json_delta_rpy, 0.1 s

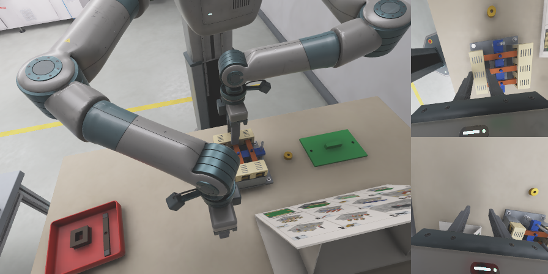R 666 -262 93, 0 0 -100, -99 17 0, 56. L 423 -118 94, 0 0 -100, 98 -17 0, 37. Base. Camera 851 -314 676, -61 15 -78, 34 94 -9

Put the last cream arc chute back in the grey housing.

{"left": {"position": {"x": -0.5, "y": 0.5, "z": -0.8}, "rotation": {"roll": 0.1, "pitch": 0.1, "yaw": 0.0}, "grip": 0.44}}
